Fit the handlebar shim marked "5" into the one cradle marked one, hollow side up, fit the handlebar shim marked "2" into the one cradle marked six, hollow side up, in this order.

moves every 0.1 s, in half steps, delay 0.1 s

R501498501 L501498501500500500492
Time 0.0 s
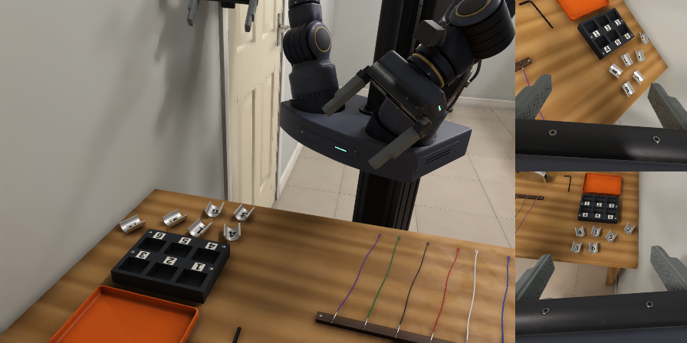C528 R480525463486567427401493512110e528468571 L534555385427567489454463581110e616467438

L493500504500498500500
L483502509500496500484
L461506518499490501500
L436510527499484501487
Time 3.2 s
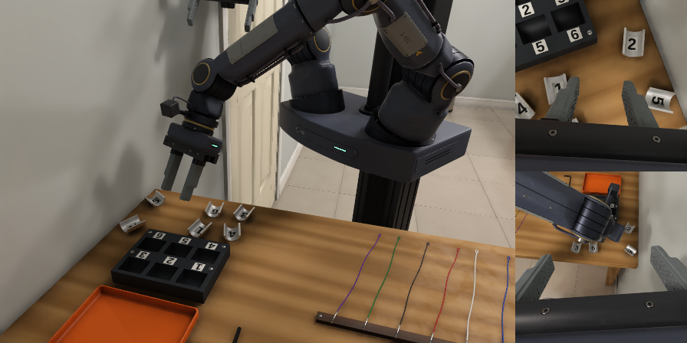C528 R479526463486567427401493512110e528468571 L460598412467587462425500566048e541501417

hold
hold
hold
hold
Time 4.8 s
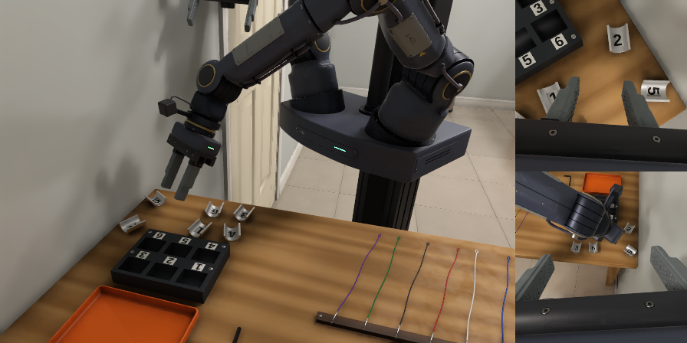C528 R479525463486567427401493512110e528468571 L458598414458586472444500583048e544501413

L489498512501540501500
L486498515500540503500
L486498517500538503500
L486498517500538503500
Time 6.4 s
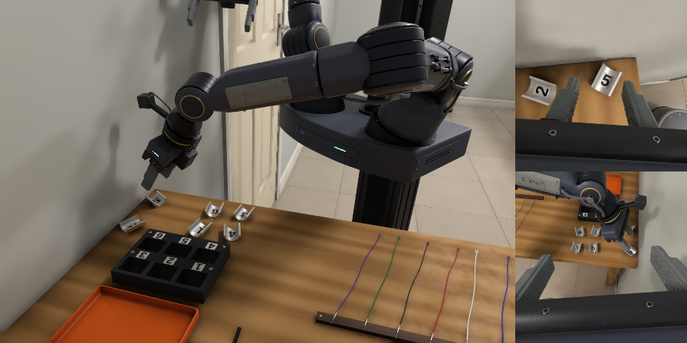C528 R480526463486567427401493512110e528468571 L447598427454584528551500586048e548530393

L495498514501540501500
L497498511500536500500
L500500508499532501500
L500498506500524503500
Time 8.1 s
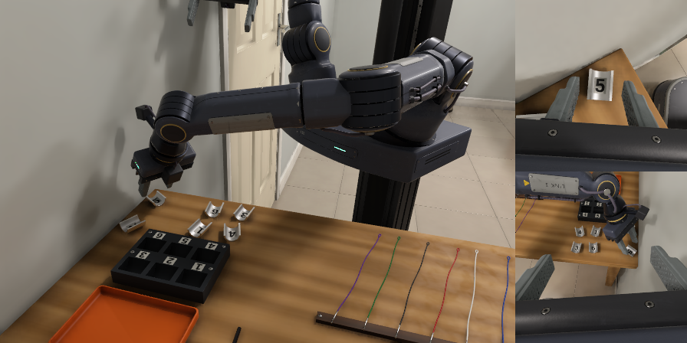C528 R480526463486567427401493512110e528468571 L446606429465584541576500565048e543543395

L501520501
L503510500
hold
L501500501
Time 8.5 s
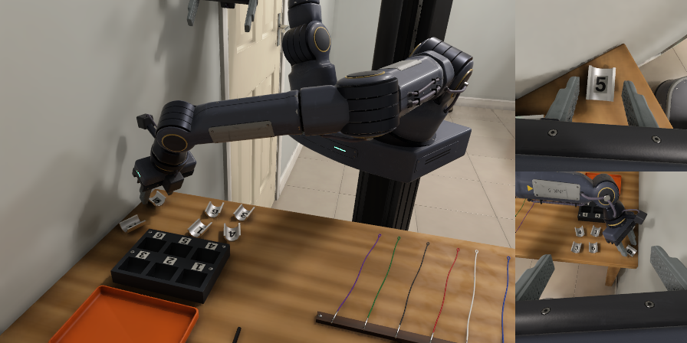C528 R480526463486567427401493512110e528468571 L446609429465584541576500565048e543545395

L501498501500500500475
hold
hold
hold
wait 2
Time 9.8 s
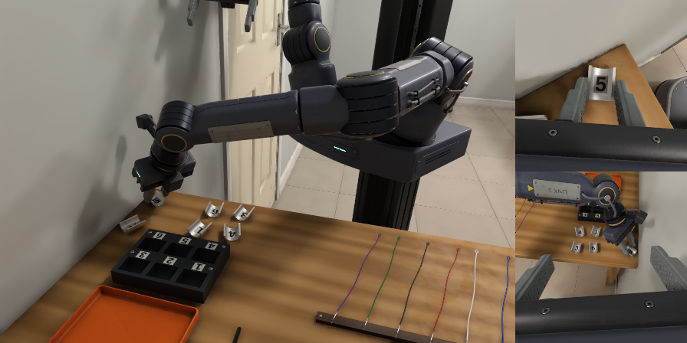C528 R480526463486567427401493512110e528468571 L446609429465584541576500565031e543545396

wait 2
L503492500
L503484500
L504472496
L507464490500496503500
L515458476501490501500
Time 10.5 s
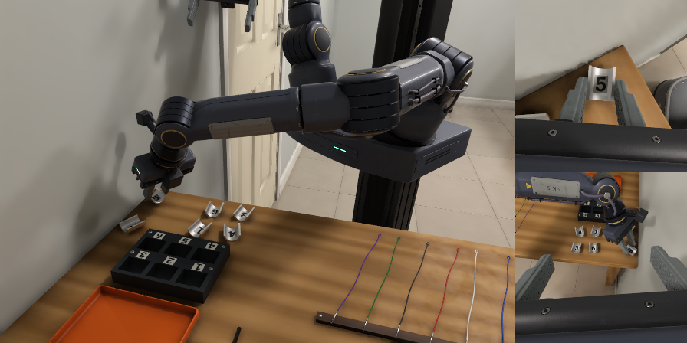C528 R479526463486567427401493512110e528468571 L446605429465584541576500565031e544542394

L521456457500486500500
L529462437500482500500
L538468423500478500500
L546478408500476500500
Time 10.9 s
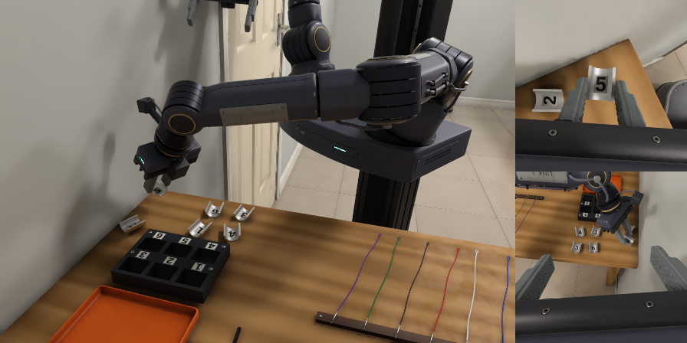C528 R479526463486567427401493512110e528468571 L451597419460584537568500573031e553536389

L548488402500478500500
L550496401500478500500
L548500402500478500500
L550504398500476500500
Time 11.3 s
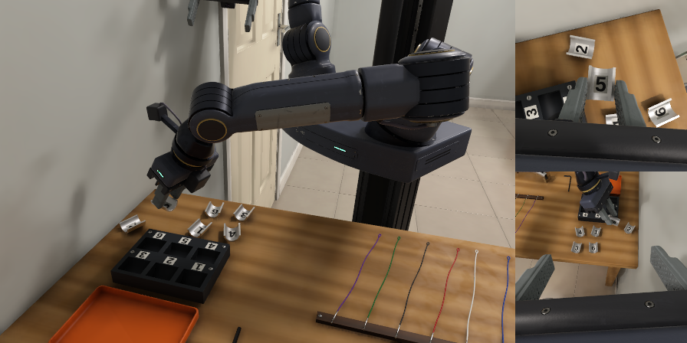C528 R480526463486567427401493512110e528468571 L460595398454584530555500583031e566534382

L548508400500476500500
L548512402500478500500
L546514411500478500500
L539512421499478499500
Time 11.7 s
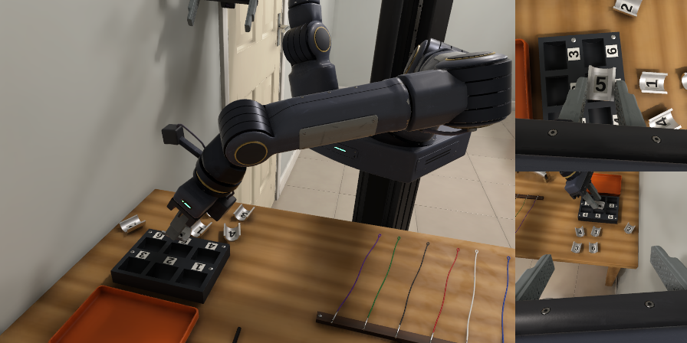C528 R480525463486567427401493512110e528468571 L470597378450584522541500591031e576536379

L531512435499480499500
L520508458500486500500
L515506473500490500500
L507502490
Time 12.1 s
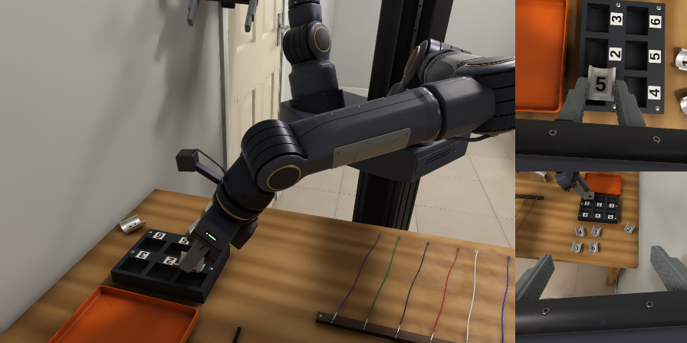C528 R480525463486567427401493512110e528468571 L476600365448584516529500596031e580536378

hold
hold
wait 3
L500496506
hold
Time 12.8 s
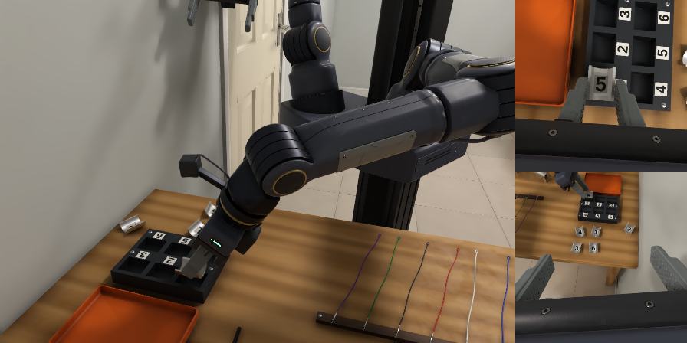C528 R480525463486567427401493512110e528468571 L476600365448584515528500596031e581536378

L500498503
hold
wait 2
L501502501
L501506501
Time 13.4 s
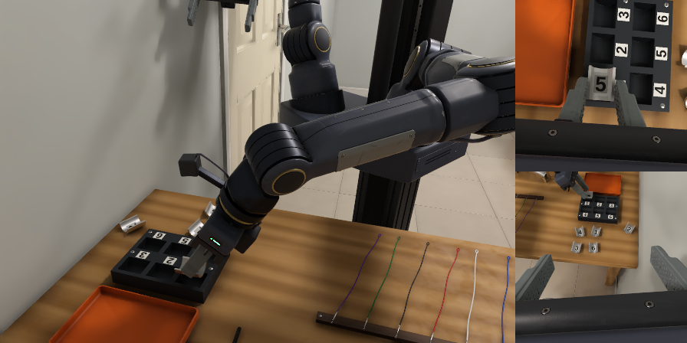C528 R480525463486567427401493512110e528468571 L476600365448584515528500596031e580536378

L501508501
L501508501499500501500
L501510501
L501510501
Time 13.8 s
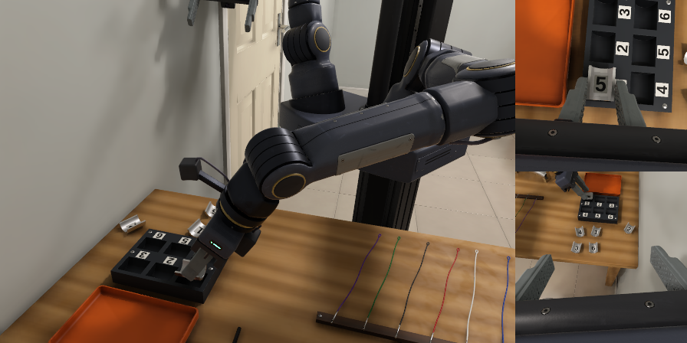C528 R480525463486567427401493512110e528468571 L476602365448584515528500596031e581537378

L501508501
L500508500
L501508501
L500508503
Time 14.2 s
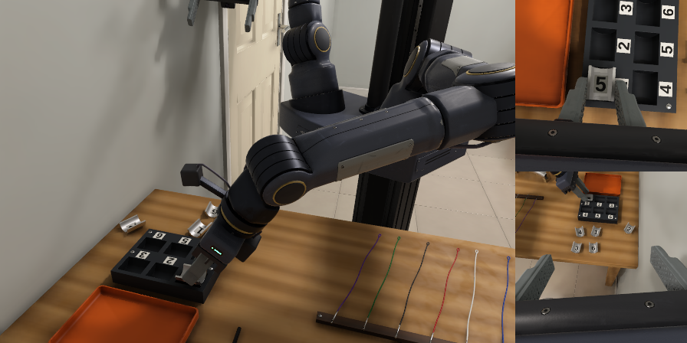C528 R480525463486567427401493512110e528468571 L476605365448584515528500596031e580539378

L501504501
hold
hold
L500498503500500500513
hold
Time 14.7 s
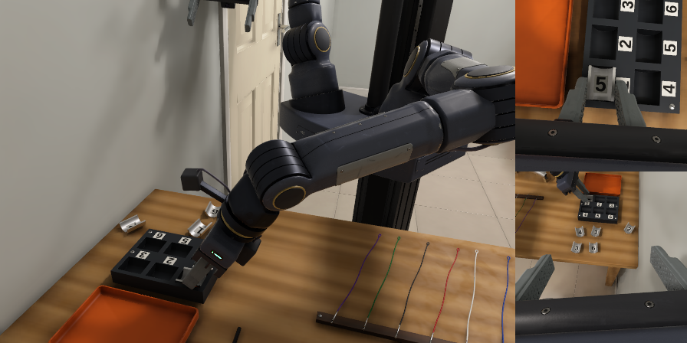C528 R480525463486567427401493512110e528468571 L476606365448584515528500596031e580539377

hold
L501498501
hold
hold
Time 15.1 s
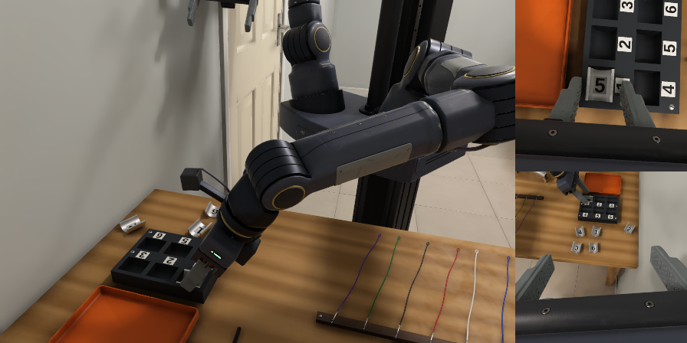C528 R480525463486567427401493512110e528468571 L476606365448584515528500596044e580539378

hold
L500494503500500500513
L499488504500502500500
L492482512500504500500
L482476522500508500500
L469472539499514499500
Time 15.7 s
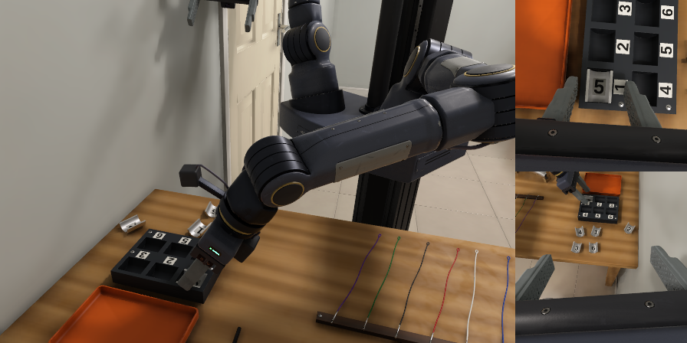C528 R480525463486567427401493512110e528468571 L475603366448584516530500596057e579538378

L456470555499520499500
L444476568500522497500
L437480575500522497500
L430486583499522499500
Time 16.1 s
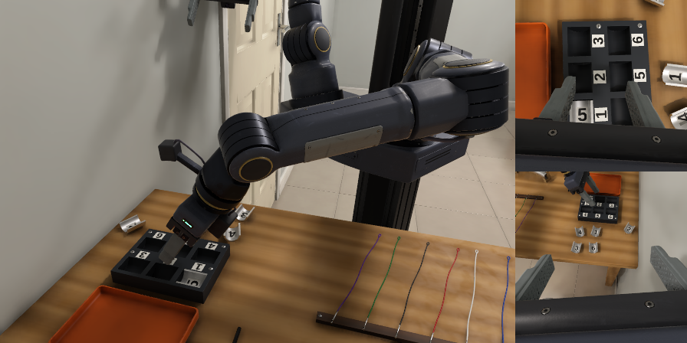C528 R480525463486567427401493512110e528468571 L465598378452585523543500590057e567537382

L430492583497522497500
L433500580497522497500
L436502577499522499500
L444504568499522499500
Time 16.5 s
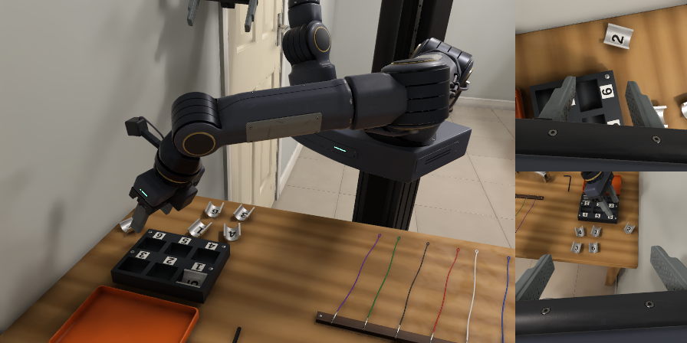C528 R480526463486567427401493512110e528468571 L450597394458586529557500582057e550540390

L456502552499518499500
L470502538499514499500
L484500523500508500500
L493500510
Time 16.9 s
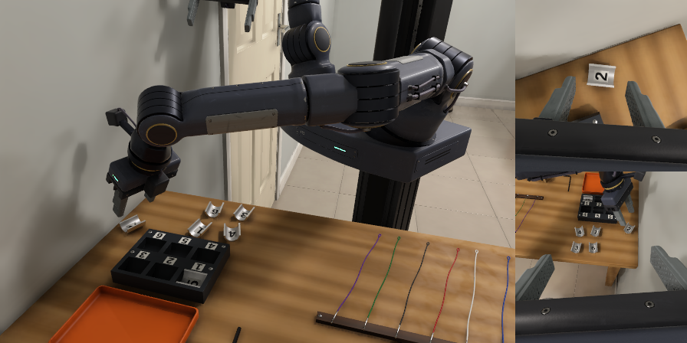C528 R479526463486567427401493512110e528468571 L442598404463587533566500575057e541542397

hold
L501498501500500500500
hold
hold
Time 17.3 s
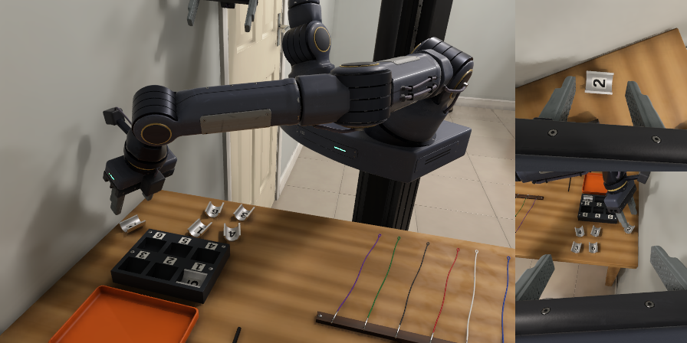C528 R480525463486567427401493512110e528468571 L441598405463587534567500574057e540542398

hold
hold
L504498498
L503498497
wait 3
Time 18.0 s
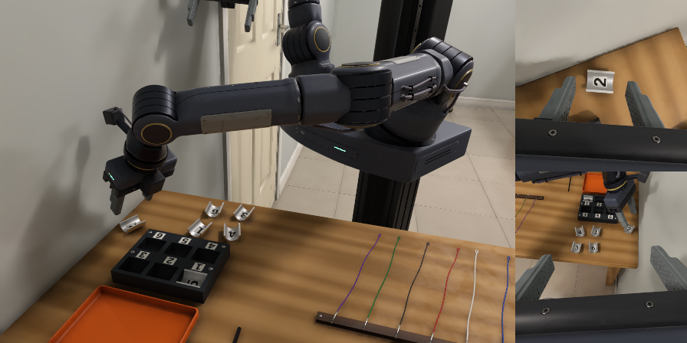C528 R480526463486567427401493512110e528468571 L441598405463587534567500575057e540542398

L503506503
L503516503
L503526500
L501530499
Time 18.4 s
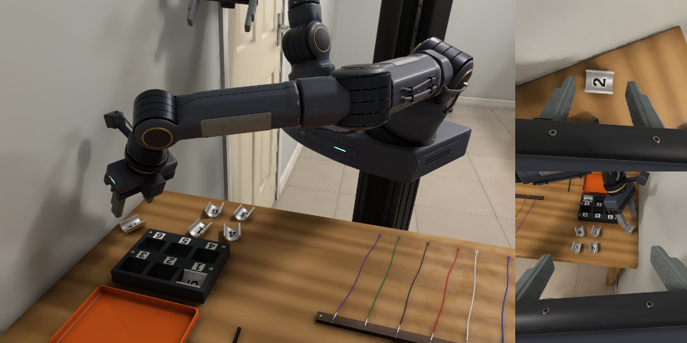C528 R480526463486567427401493512110e528468571 L441601405463586534567500574057e540544398

L503532500
L501532501
L501526501
L501520501
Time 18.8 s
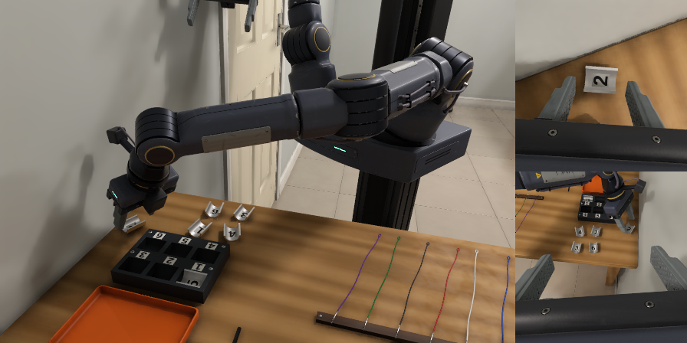C528 R480526463486567427401493512110e528468571 L441608405463587534567500575057e540547398

hold
L501504501
hold
L501498501499500501475
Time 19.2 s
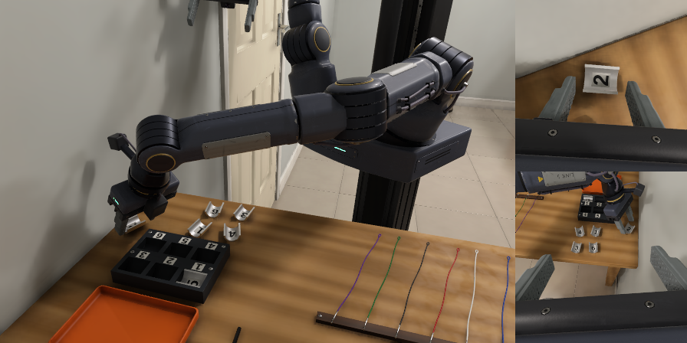C528 R480526463486567427401493512110e528468571 L441610405463587534567500575057e540548398

hold
hold
hold
hold
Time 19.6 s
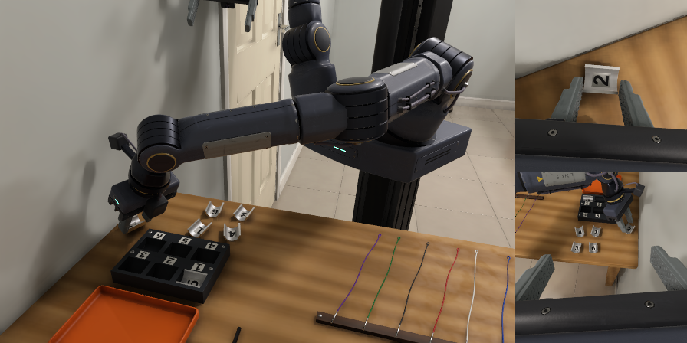C528 R480526463486567427401493512110e528468571 L441610405462587533567500575039e540548398

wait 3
L501492501500500500490
L501484501
L501472501500498500500
L503464500500494500500
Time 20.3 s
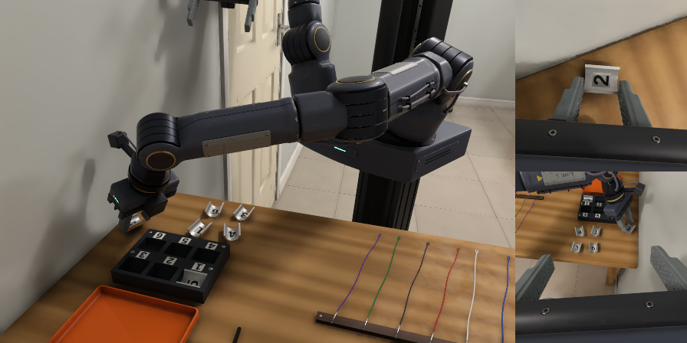C528 R480526463486567427401493512110e528468571 L441608405462587533567500575039e540547398

L503458497500484500500e510466490
L503458494500476500500e517456488
L504460493500468500500e521454487
L505468491500462500500e524458487
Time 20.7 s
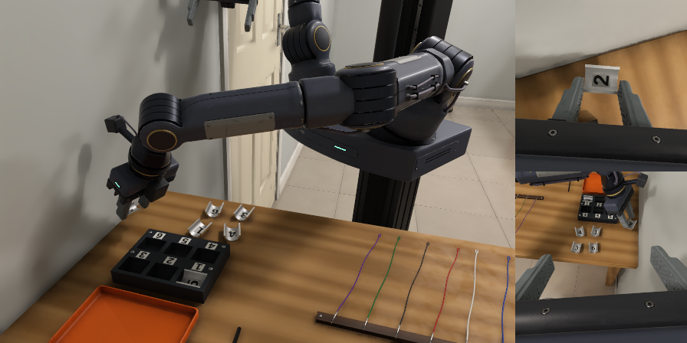C528 R480526463486567427401493512110e528468571 L441600404459587528556500583039e544538395

L505478491500460500500e521464490
L507488490500460500500
L508494488500460500500
L510496487500460500500
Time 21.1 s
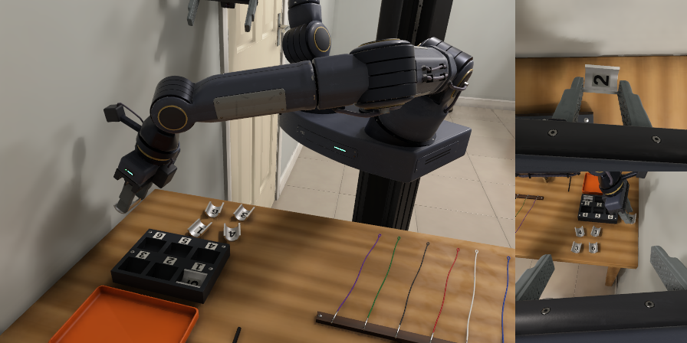C528 R480525463486567427401493512110e528468571 L442596402453587515531500595039e548531393

L510498487500460500500
L511498486500460500500
L512498487500462500500
L514498485500460500500
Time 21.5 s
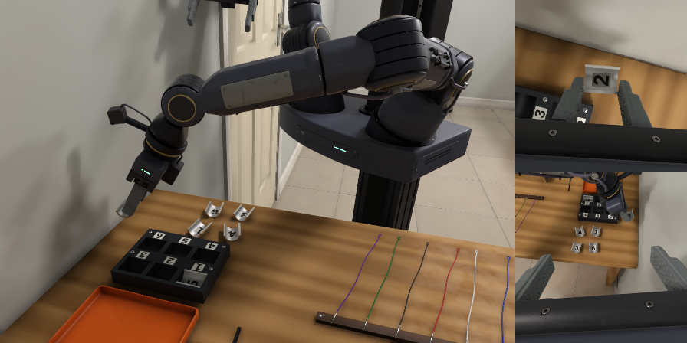C528 R480526463486567427401493512110e528468571 L444596399450587501503500600039e549523395

L514498485500460500500
L514498485500460500500
L512498487500460500500
L512498487499460501500
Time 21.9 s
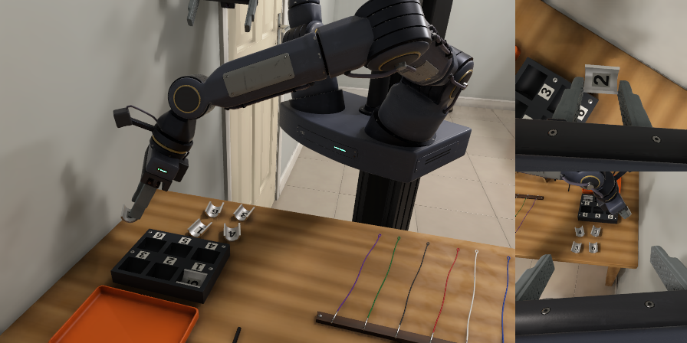C528 R480526463486567427401493512110e528468571 L446596396452587487474500597039e548516399

L514498485499460501500
L515500487500460500500
L517502485499458499500
L515504487499460499500
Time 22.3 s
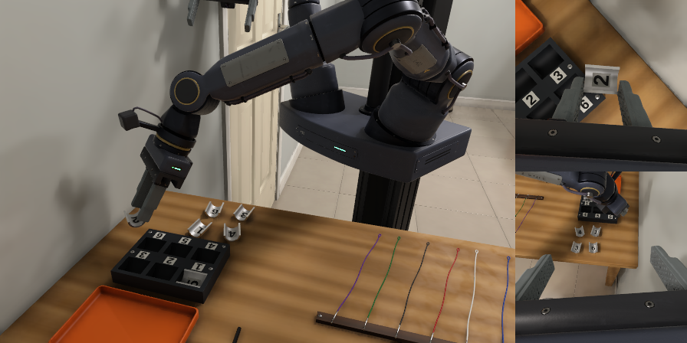C528 R480526463486567427401493512110e528468571 L449596393457586474448500585039e544512404

L515506487500460500500
L515508487500460500500
L515508490500460500500
L514508491500460500500
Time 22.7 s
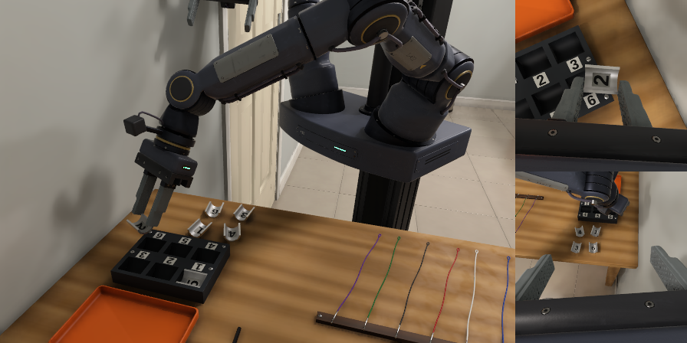C528 R480526463486567427401493512110e528468571 L452598390467586463426500567039e540511409

L514508491500460500500
L513508493500462500500
L511506494500462500500
L510506495500466500500
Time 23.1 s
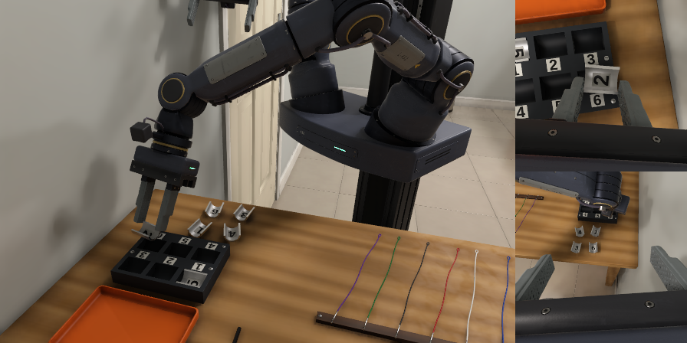C528 R479526463486567427401493512110e528468571 L454600388478587455410500543039e536513413

L507504498500476500500
L504502498500486500500
hold
L503498500500498500500
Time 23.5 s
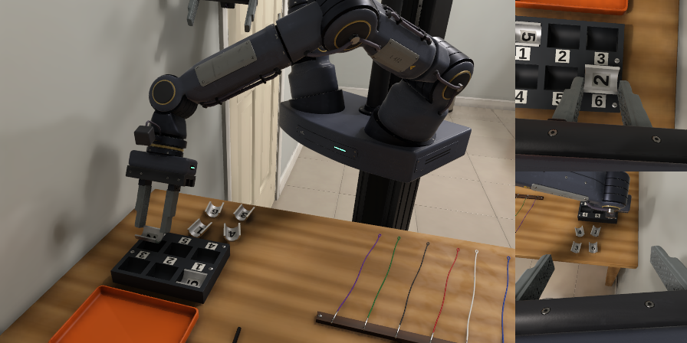C528 R479526463486567427401493512110e528468571 L455601387486587452404500528039e534515414

hold
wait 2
L501502501501500499500
L501506501504500498500
L503508500504500498500
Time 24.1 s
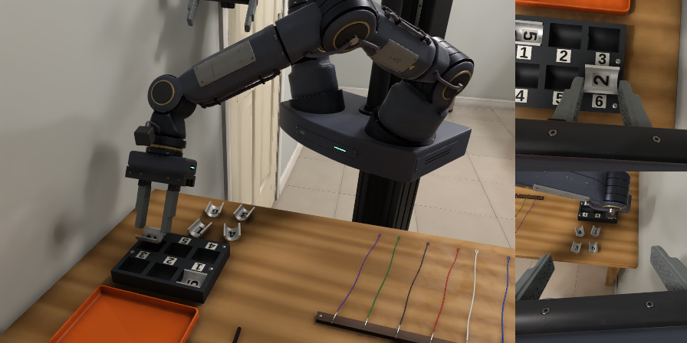C528 R480525463486567427401493512110e528468571 L455601388487587453404501528039e533516414

L503508500
L503510500501502499500
L501508501
L503508500
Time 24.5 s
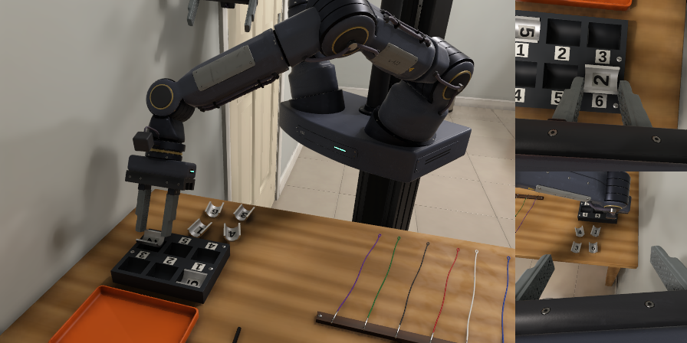C528 R479526463486567427401493512110e528468571 L455603387487588455404501529039e533517414

L501508501
L503508500
L501506501
hold
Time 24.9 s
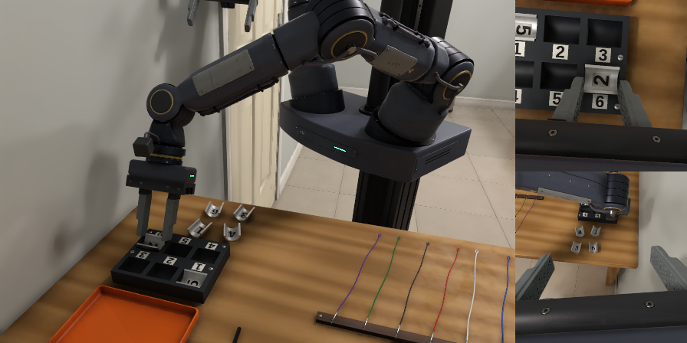C528 R479526463486567427401493512110e528468571 L455605387487588455404501529039e533518414

hold
hold
L503500500501498501513
hold
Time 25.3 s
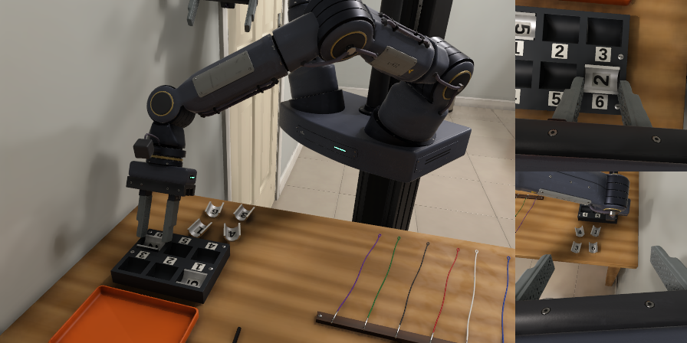C528 R479526463486567427401493512110e528468571 L455606388487588455404501528039e533518414

L503498500500500500500
L501498501
hold
hold
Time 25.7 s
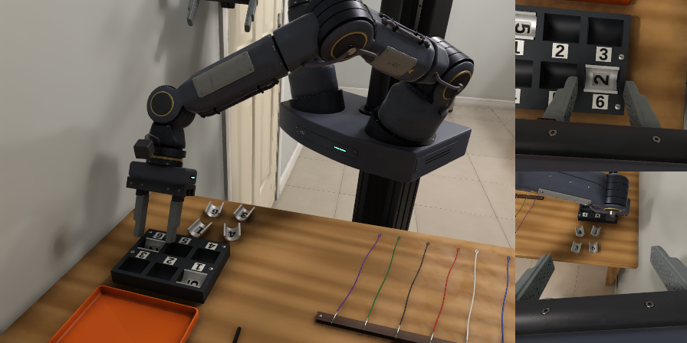C528 R479526463486567427401493512110e528468571 L455606388487588455404501528052e533518414

L503488500
L503468500
L506440503
L511416505
L521400509
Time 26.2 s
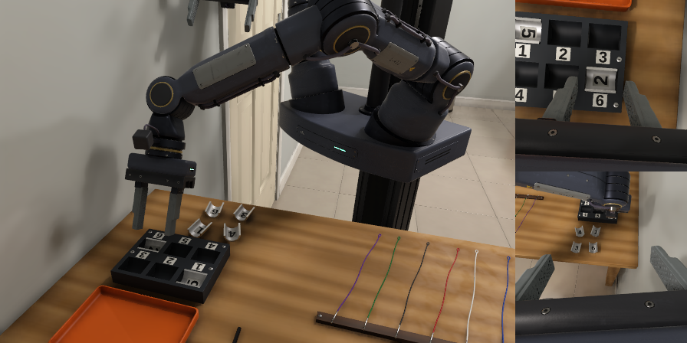C528 R479526463486567427401493512110e528468571 L456598388487588455404501529052e536512414

L533400515
L542420520
L549450524
L549478524
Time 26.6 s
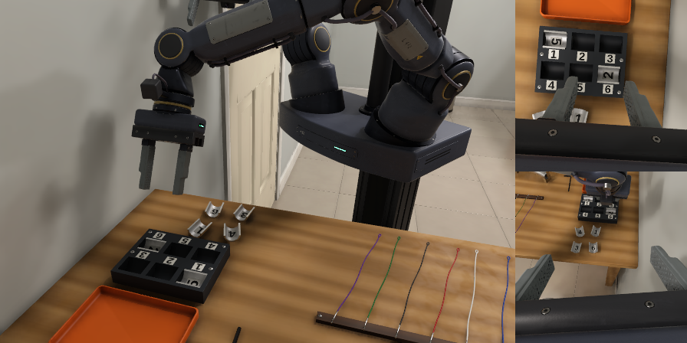C528 R480526463486567427401493512110e528468571 L462580391487588455404500529052e544499414

L543492519
L531498513
L521500509
L513500507
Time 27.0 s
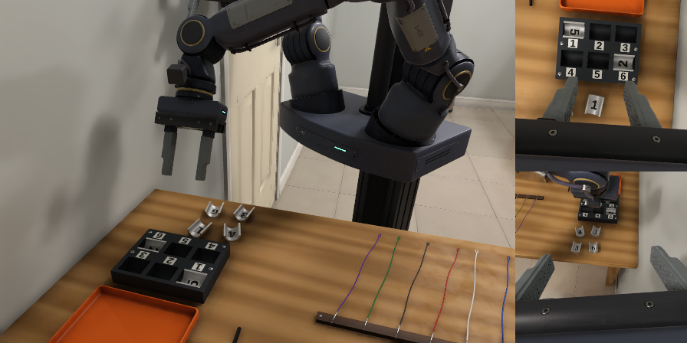C528 R480525463486567427401493512110e528468571 L470578395487588455404501529052e549495414

hold
hold
hold
hold
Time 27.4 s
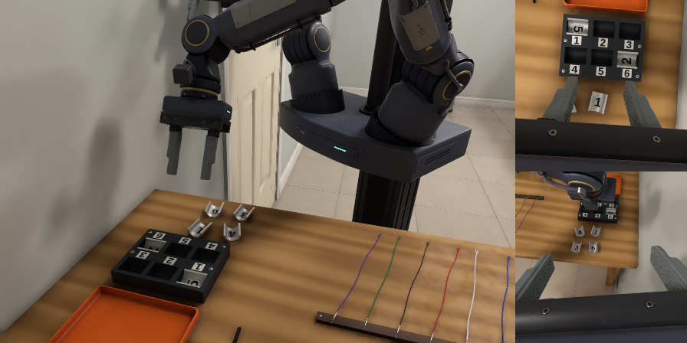C528 R479526463486567427401493512110e528468571 L471578395487588455404501528052e549494414

hold
hold
hold
hold
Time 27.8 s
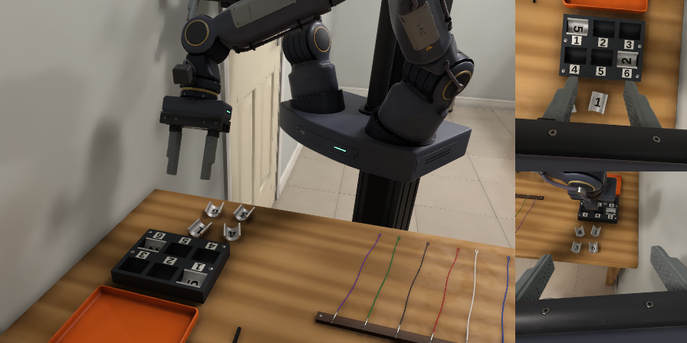C528 R480526463486567427401493512110e528468571 L471578395487588455404501528052e549494414

hold
hold
hold
hold
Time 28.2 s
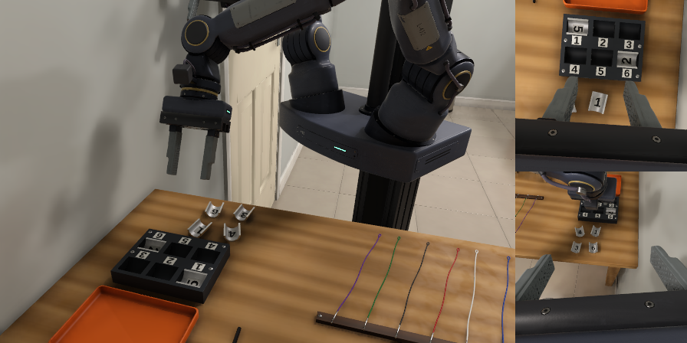C528 R480526463486567427401493512110e528468571 L471578395487588455404501528052e549494414

done
